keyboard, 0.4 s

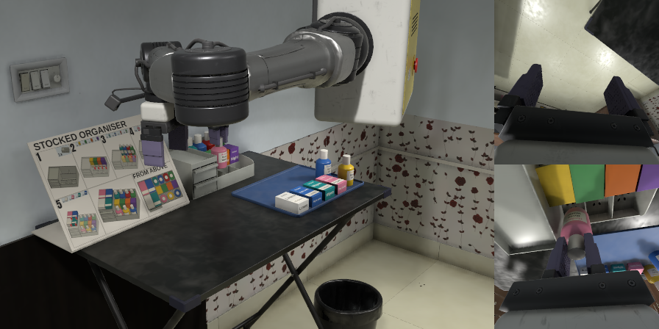R -95 560 1859, 0 100 0, 66 0 75, 24. L -157 358 1111, 0 100 0, 32 0 95, 94. Base. Camera 1467, 0 33 94, 100 1 0

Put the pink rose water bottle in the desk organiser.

R> a6 f28 s2 x5
